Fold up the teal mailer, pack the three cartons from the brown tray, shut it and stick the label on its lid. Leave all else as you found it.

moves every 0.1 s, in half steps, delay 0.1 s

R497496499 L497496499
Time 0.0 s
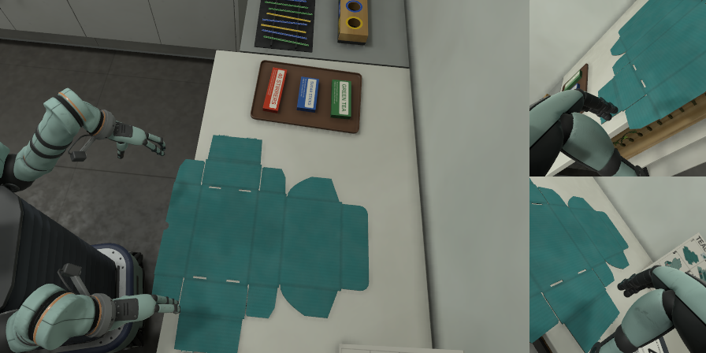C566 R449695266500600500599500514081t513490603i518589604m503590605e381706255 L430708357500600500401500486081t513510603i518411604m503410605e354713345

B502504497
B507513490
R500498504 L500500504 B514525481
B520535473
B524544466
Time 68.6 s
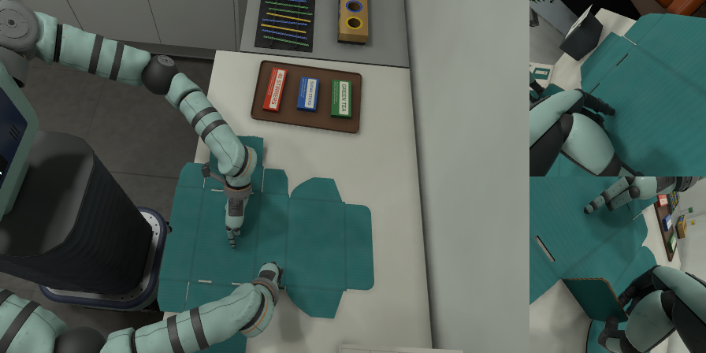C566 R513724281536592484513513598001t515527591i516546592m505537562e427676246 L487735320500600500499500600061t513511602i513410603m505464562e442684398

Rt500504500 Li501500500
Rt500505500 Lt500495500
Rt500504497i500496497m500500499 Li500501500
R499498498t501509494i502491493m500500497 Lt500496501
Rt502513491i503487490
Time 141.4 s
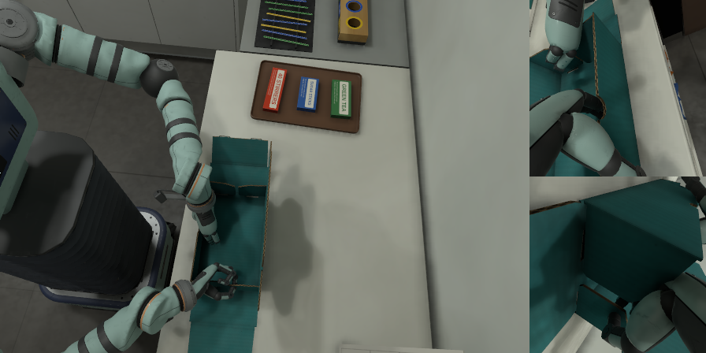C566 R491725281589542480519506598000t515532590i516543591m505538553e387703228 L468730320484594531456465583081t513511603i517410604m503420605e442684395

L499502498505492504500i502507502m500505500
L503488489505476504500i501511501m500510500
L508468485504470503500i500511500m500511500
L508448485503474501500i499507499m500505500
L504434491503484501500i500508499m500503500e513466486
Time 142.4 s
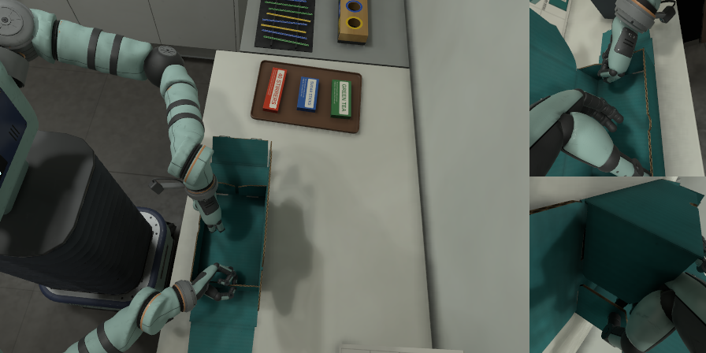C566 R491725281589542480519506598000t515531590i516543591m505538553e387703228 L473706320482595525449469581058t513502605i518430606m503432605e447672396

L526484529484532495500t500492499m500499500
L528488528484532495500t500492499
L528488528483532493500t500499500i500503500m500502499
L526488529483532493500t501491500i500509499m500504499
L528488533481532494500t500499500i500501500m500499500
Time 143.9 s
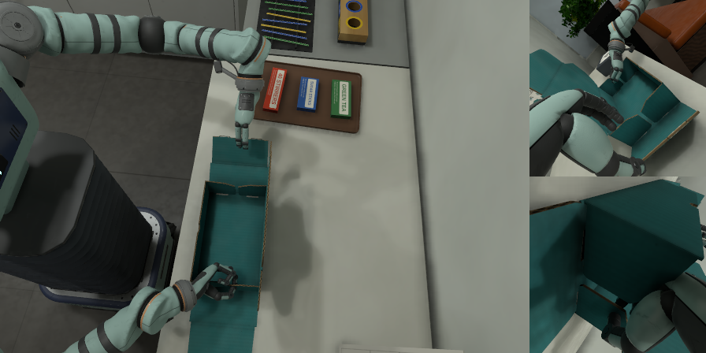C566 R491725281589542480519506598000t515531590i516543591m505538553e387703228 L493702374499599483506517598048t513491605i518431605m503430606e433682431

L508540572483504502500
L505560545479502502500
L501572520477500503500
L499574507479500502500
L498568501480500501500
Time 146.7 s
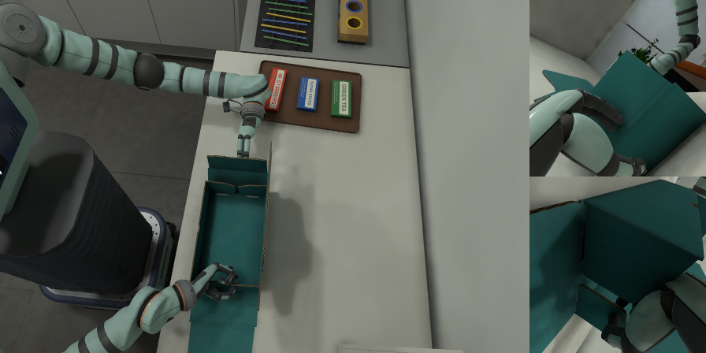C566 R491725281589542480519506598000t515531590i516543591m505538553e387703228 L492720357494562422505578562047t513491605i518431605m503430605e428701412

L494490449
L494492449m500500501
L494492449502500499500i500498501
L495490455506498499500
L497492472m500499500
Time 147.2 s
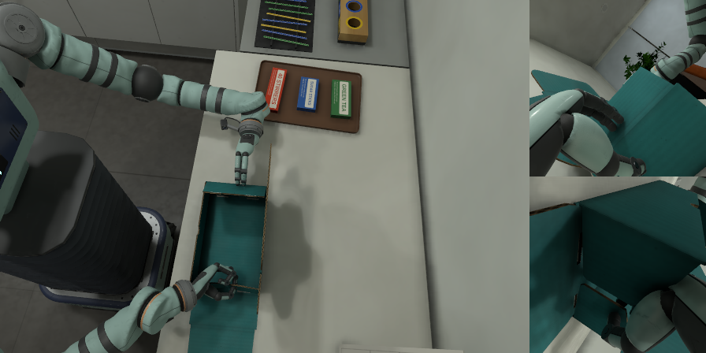C566 R491725281589542480519506598000t515531590i516543591m505538553e387704228 L491718343494561421505579561048t513491605i518430606m503432605e427703406

Li500501500
L498498496i500501499
hold
L499498498502502499500m500499501
R502502499499500498500 L499498489511502499500
R502500499 L500500482522500500500m500499501
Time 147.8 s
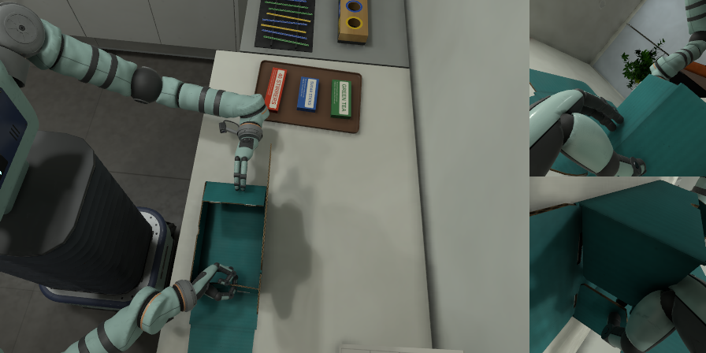C566 R491725281589541480519506598000t515531590i516543591m505538553e387704228 L491718342494563422505578562048t513491605i518431605m503431605e427703405

L500500482530500498500
L499498485534500496500
L499498489534500496500
L498500492535500498500
R502502499 L498502492535500498500
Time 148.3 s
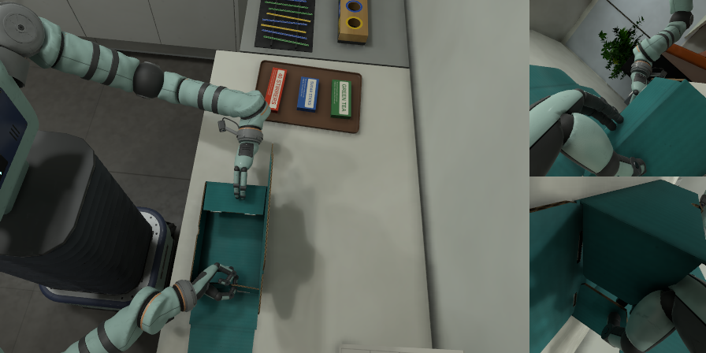C566 R491725281589541480519506598000t515531590i516543591m505538553e387704228 L491719339496583444507556582048t513491605i518431605m503429605e430700408

L499504494535500498500
L497506495535500498500
L497506495535500498500
L499508494535500498500m500501500
L498510492535500498500
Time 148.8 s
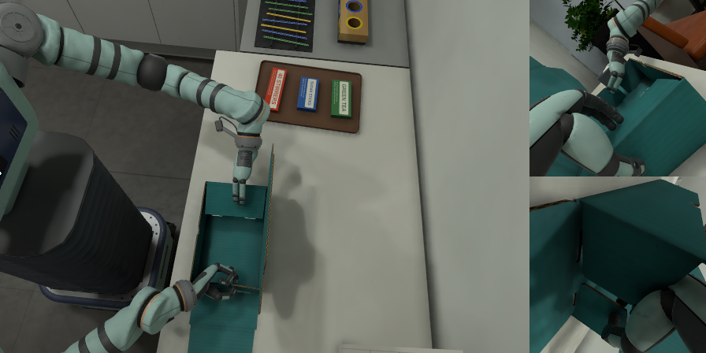C566 R491725281589541480519506598000t515531590i516543591m505538553e387704228 L491721338498597475507526596049t513491605i518430605m503429606e435693408

L498510492535500498500
L498510492532500497500m501502500
L500506496520500499500
hold
R500502500500500500500 L498500501502502499500
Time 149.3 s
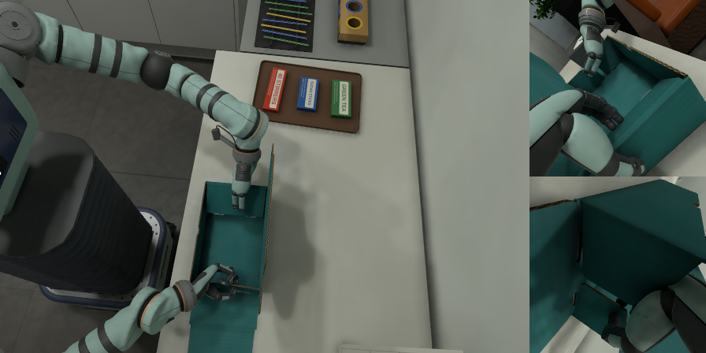C566 R491725281589541480519506598000t515531590i516543591m505538553e387704229 L491724337500600500508500600048t513491605i518430605m504430605e439688405

hold
L498498501500500500500m499502500
L498498501499500498500t500498500i500503500m499501500
L497502499498500492500t500495500i500505500m499500500
L496506500498500483500i500501500
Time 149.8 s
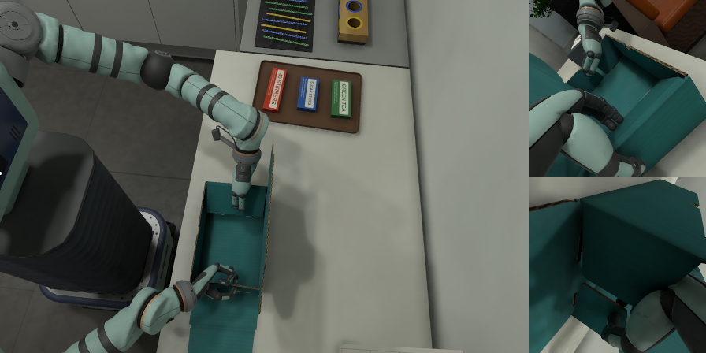C566 R491725281589541480519506598000t515531590i516543591m505538553e387704228 L491724337502600500508500600047t513490605i518431605m503430605e438689405

L496508505496500479500t500496500i500499500
L496510506494500479500t500499500i500501500m500501500
L497510508494502479500t500494499i500505500m500503500
L497510508494502479500i500506500
L497510508491502478500t500494499i500506500m500503499e468534512
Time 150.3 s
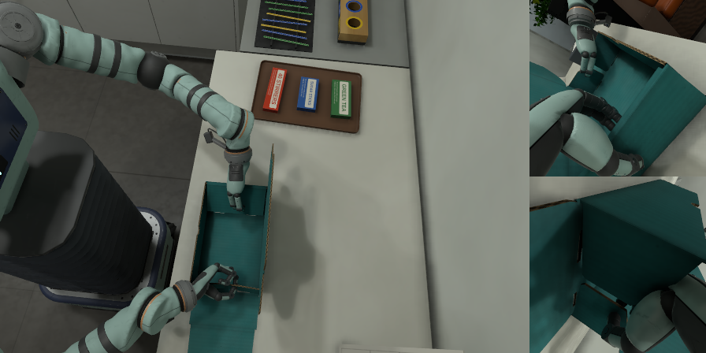C566 R491725281589541480519506598000t515531590i516543591m505538553e387704228 L490726338521598495509503600040t513484604i518433605m503432605e432696411

L498508510489502479500t500495500i500506500m500503500
L498506510489502479500t500496500i500506500
L498504510489504479500t500497500m500502500
L497504508487506480500t500496499i500507499m500503499
L498502510485506483500t500495499i500508499m500504499
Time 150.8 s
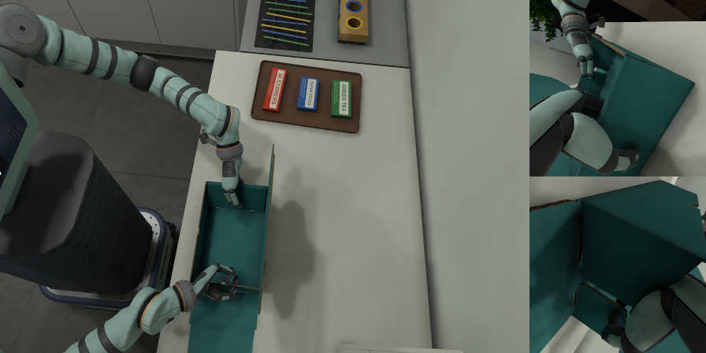C566 R491725281589541480519506598000t515531590i516543591m505538553e387704228 L491728339540590484514511598030t513479604i518437605m503435605e423704415

L498502510485506492500t500494499i500508499m500504500
L498500510487506497500t501494499i499508499m500503500
L499498507491504500500t501493499i499509499m500503500
Lt501493498i499511498m500504499
Lt501492498i500512497m500504499
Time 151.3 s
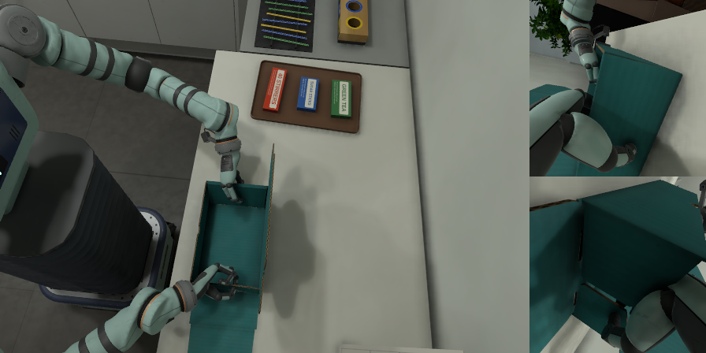C566 R491725281589541480519506598000t515531590i516543591m505538553e387704228 L491728341543586472519521596021t513473603i517439606m503440605e420706416

L499494503t501491497i500513496m500505499
Lt501489497i500513497
L498494501t501488497i500513497
L498494501t501487496i499514496m501504499
Lt501485495i499515496m501505499
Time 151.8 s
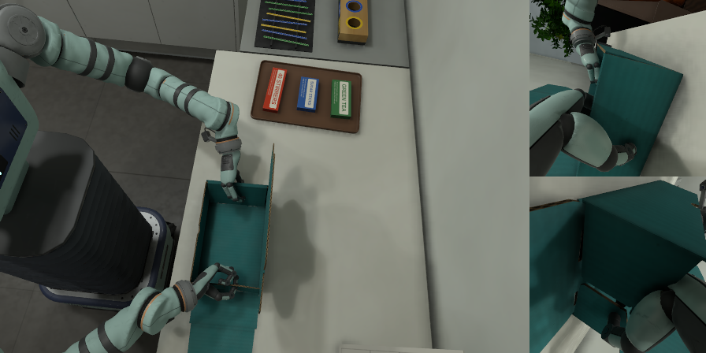C566 R491725281589541480519506598000t515531590i516543591m505538553e387704228 L491728341543586472519521596018t513473603i518441605m503442604e420706416

Lt501484494i499516495
Lt501483494i500517495m500506499
Lt502482493m500506498
Lt502481493i499518495
L498494501t502480492i499518494m500506498
Lt502479492i499519494
Lt502478490i499519493
Lt502477490i499520493m500507498
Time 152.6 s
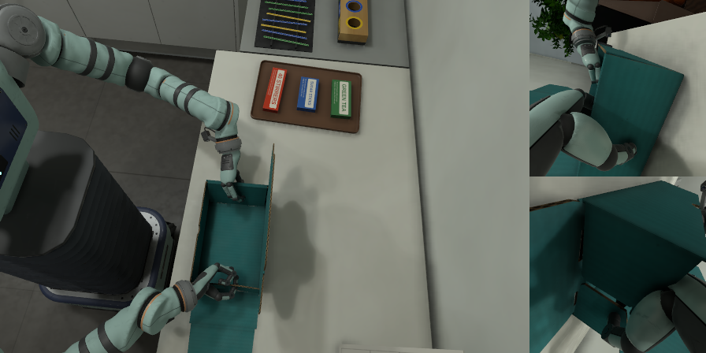C566 R491725281589541480519506598000t515531590i516543591m505538553e387704228 L491728341543586472519521596017t513473604i518442606m504443605e421706416

hold
Lt502476489i499521492m500508497
Lt502475489i498522492
Lt502474487i498523491
hold
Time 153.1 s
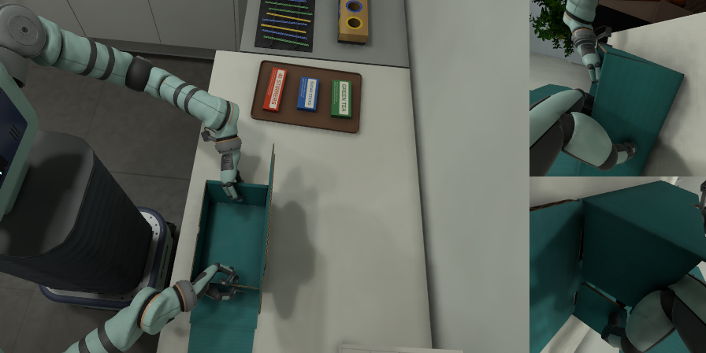C566 R491725281589541480519506598000t515531590i516543591m505538553e387704228 L491728341543586472519521596017t513472603i519442606m503444605e420706416

Lt503472486i498524490m500509496
L501496502
L502496504t503471485i497525489
Lt503470484m501510496
hold
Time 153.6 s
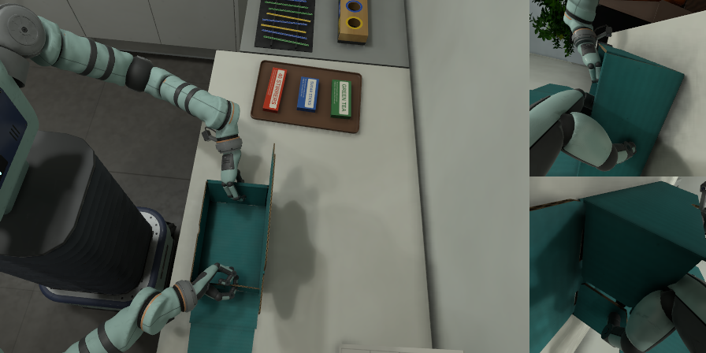C566 R491725281589541480519506598000t515531590i516543591m505538553e387704228 L491727341543586472519522596016t515472603i522443606m503444604e421706416

Lt502468483i494526489
hold
Lt502468481i494524489
Lt503465479i495525488m500510497
hold
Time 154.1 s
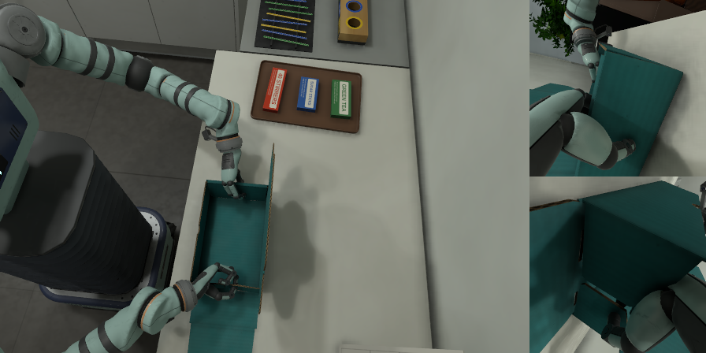C566 R491725281589541480519506598000t515531590i516543591m505538553e387704228 L491728341543586472519521596003t514466601i518451603m504449603e421706417

Lt504469481i498522489m500510496
L497496499499502498500
L497498499t504471483i499520490m500509496
L498508496t503477488i499516493m500506497
L498518496t502481491i499513495m501505498
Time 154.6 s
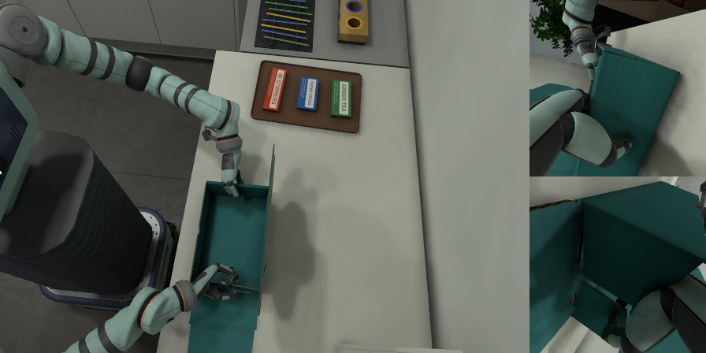C566 R491725281589541480519506598000t515531590i516543591m505538553e387704228 L491729341543586473519521596004t513467602i518451604m503450603e421706416

L498518496t502483493i499511496m501503499
L498522496t502485494i498510496
L498526496t503486495m500502500
L498528496t503488496i499509497
L501526497i499508497m500501500
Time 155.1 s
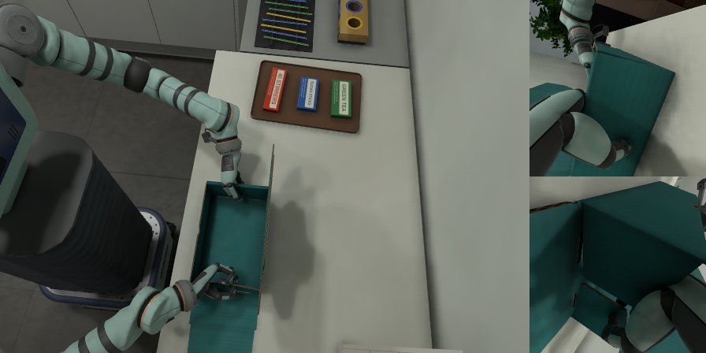C566 R491725281589541480519506598000t515531590i516543591m505538553e387704229 L491730341544586472519522596005t510468602i518451604m504450604e420707416

L501526497t504488496
Li499507497
Lt505488496
hold
Lt505489496i500506498
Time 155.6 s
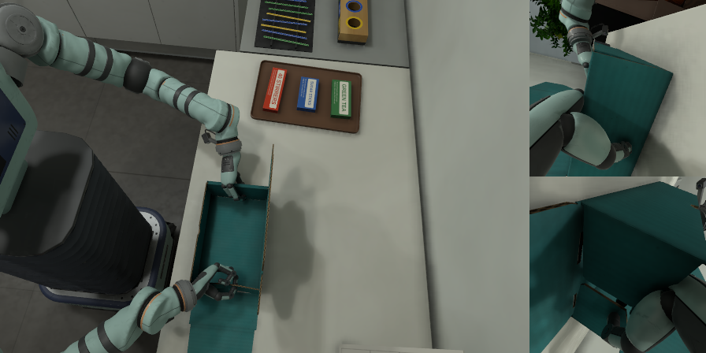C566 R491725281589541480519506598000t515531590i516543591m505538553e387704229 L491731341543586472519522596005t509469603i517452604m504450604e420707415

hold
hold
hold
hold
L501514497503500501500
L501508497506500504500
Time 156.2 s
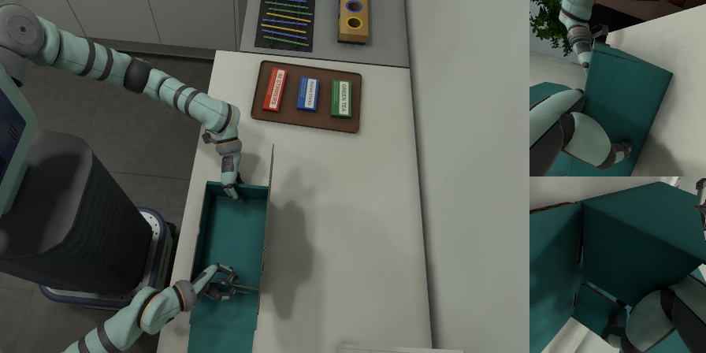C566 R491725281589541480519506598000t515531590i516543591m505538553e387704229 L491731341542586472518522596005t509469602i518452604m504450604e421706415

L503506496510498511500
L504504495515496517500
L503504496517496520500
L502504495518494522500
R501498497 L502500495518494522500
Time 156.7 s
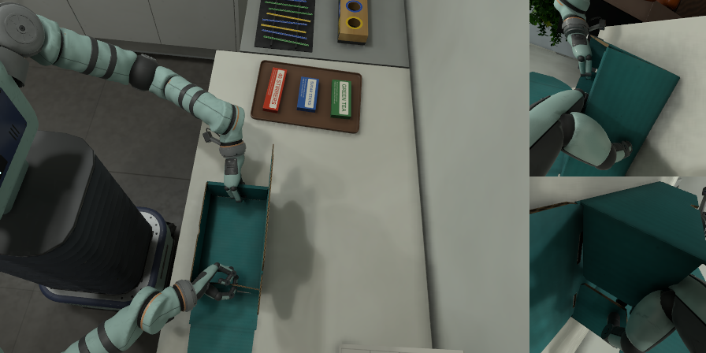C566 R491725281589541480519506598000t515531590i516543591m505538553e387704228 L491731341530594485513512599005t510468602i518451604m504450604e428700414

R500494500 L501496497517496520500t503489497
R495494512 L496496509512498514500
R489496526 L488496524
R482496539 L482498539t502489496i499509497m500502499
R479496547 L479498547m500503499
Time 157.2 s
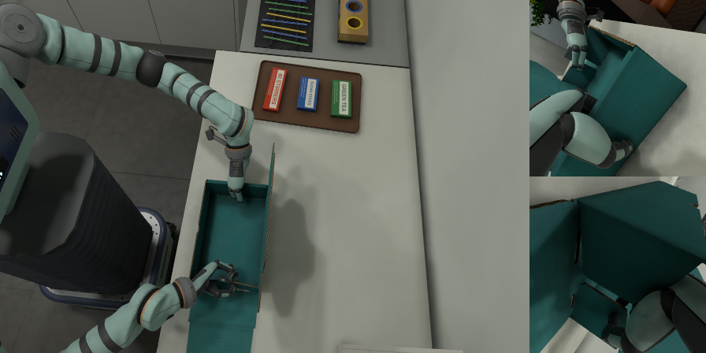C566 R490724285589541480519506598000t515531590i516543591m505538553e386707232 L490730344519598496509502600005t511468603i518451604m504449604e430697416

R477496552e490536546 L478498554
R474498556500502500500e488538551 L477500557
R474498558e491534549 L476498559
R473498561 L475498560
R472498564 L475498560500502500500
